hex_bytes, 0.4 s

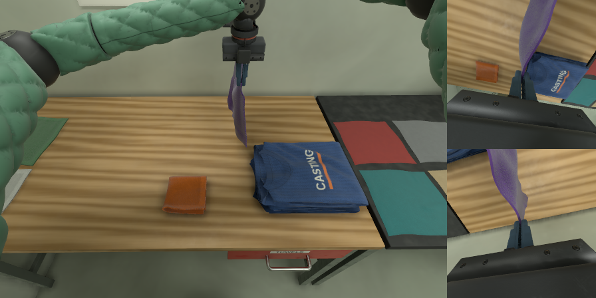R 51 361 826, 0 100 0, -100 0 0, 3. L 53 361 589, 0 100 0, 100 0 1, 4. Base. Head 0 48. Camera 1497, 0 75 66, 100 0 0

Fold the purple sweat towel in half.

7FC7FB8047F97FF800FFF808809801801800800F147E9A9080C800800
